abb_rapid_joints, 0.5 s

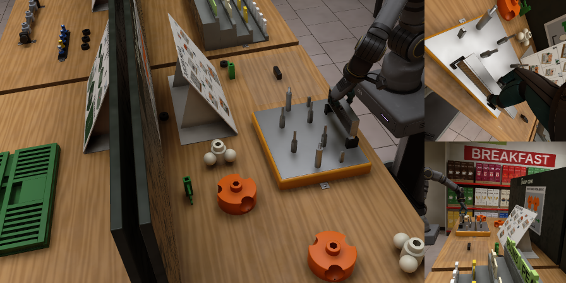R joints -9 4 26 115 -24 63 49, 357 145 137, -43 -20 -88, 90 -18 -40, 0, tips 12 33 104, 17 46 104, 4 46 104. Torso joints 505. Base. Camera 967 1033 949, -16 -72 -67, -96 28 -8
MoveAbsJ [-9.0,3.6,25.6,115.1,-23.8,63.0,48.5], vmax, fine, tool0;
g_MoveTo 0.0;
Set_thumb [12.2,33.3,103.9];
Set_index [16.8,45.5,104.2];
Set_middle [4.2,45.8,103.6];
Set_torso [505.0];
Set_base [0.0,0.0,0.0];

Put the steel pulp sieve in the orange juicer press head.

MoveAbsJ [-10.6,6.3,26.4,114.0,-27.5,65.1,52.1], vmax, fine, tool0;
Set_thumb [15.2,53.3,95.8];
Set_index [16.9,34.2,99.3];
Set_middle [4.3,39.1,100.0];
